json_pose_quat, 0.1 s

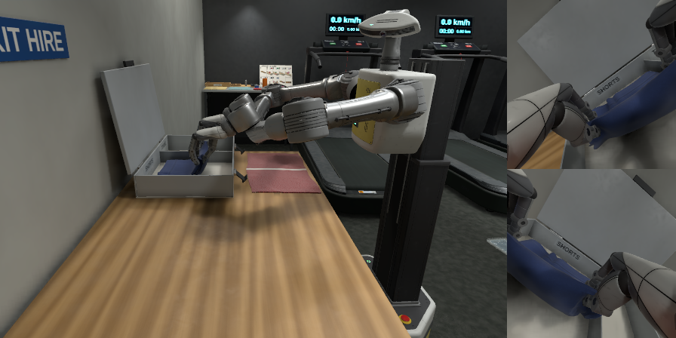R 737 -98 106, 31 1 -95, 95 0 31, 1, tips 16 37 134, 27 54 136, 2 55 137, -11 50 131. L 737 92 107, 31 0 -95, -95 1 -31, 2, tips 16 -37 134, 25 -56 136, 2 -55 137, -11 -50 131. Base. Camera 604 1211 479, -5 -94 -34, -100 5 2
{"right": {"position": [0.737, -0.098, 0.106], "rotation": [0.109, 0.698, 0.699, 0.113], "gripper": 0.001, "thumb": [0.016, 0.037, 0.134], "index": [0.027, 0.054, 0.136], "middle": [0.002, 0.055, 0.137], "ring": [-0.011, 0.050, 0.131]}, "left": {"position": [0.737, 0.092, 0.107], "rotation": [0.111, -0.696, 0.701, -0.109], "gripper": 0.002, "thumb": [0.016, -0.037, 0.134], "index": [0.025, -0.056, 0.136], "middle": [0.002, -0.055, 0.137], "ring": [-0.011, -0.050, 0.131]}, "base": [0.000, 0.000, 0.000]}

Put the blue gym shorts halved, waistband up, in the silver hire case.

{"right": {"position": [0.733, -0.099, 0.103], "rotation": [0.108, 0.698, 0.699, 0.111], "gripper": 0.000, "thumb": [0.020, 0.071, 0.118], "index": [0.019, 0.033, 0.125], "middle": [0.006, 0.041, 0.130], "ring": [-0.011, 0.051, 0.131]}, "left": {"position": [0.733, 0.091, 0.103], "rotation": [0.107, -0.698, 0.700, -0.109], "gripper": 0.000, "thumb": [0.021, -0.072, 0.119], "index": [0.020, -0.034, 0.126], "middle": [0.005, -0.042, 0.130], "ring": [-0.011, -0.051, 0.131]}}
